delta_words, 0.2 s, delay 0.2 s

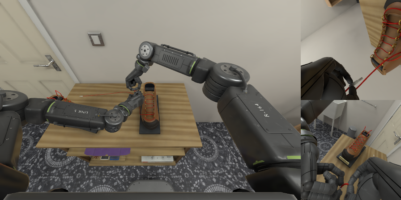R -77 402 395, 13 95 -28, -98 17 12, 0, tips 13 34 90, 16 42 92, 6 37 54, -9 35 48, -18 34 44. L -76 420 390, -19 18 96, -98 -7 -18, 0, tips 14 -30 90, 15 -48 92, 5 -36 62, -8 -34 56, -18 -33 50. Base. Head 0 50. Camera 715, 0 77 64, 100 0 0

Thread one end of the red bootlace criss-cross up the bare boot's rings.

R right 0 open 1t502505498i500495497m500500500r500500500l501499501 Lt500498498i501506499m500500500r500500499l500500500 B500500500 E500500
